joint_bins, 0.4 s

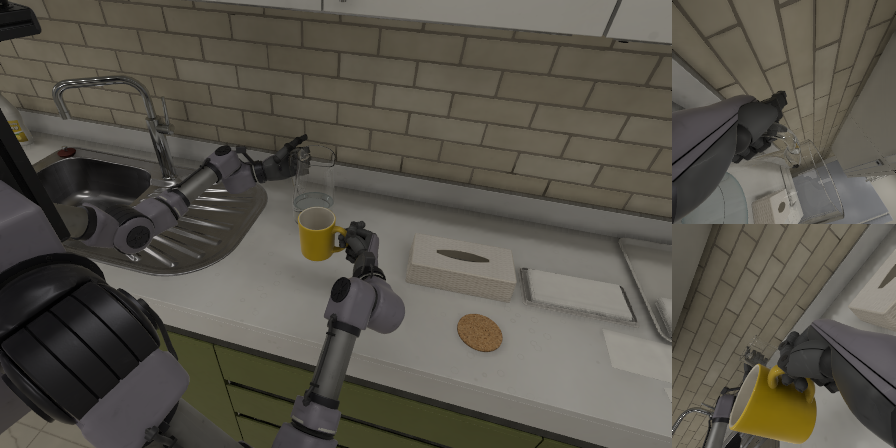R joints 4 27 118 79 -44 55, 533 -184 202, 14 99 1, 98 -14 -12, 0, tips 33 82 80, 20 28 89, 5 26 82, -12 41 58, -27 36 55. L joints 40 -1 61 95 -45 17, 729 34 214, 10 -95 30, -100 -8 5, 0, tips 54 -101 78, 22 -47 75, 5 -48 63, -12 -46 58, -28 -44 59. Torso joints 478. Base. Camera -3 -522 749, 65 41 -64, 56 -83 3

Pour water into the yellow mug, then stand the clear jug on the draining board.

128 129 128 129 128 128 0 128 128 128 128 128 128 128 128 128 128 128 128 128 128 128 108 152 182 104 136 188 0 128 128 128 128 128 126 128 128 127 128 128 127 128 128 127 128 128 128 128
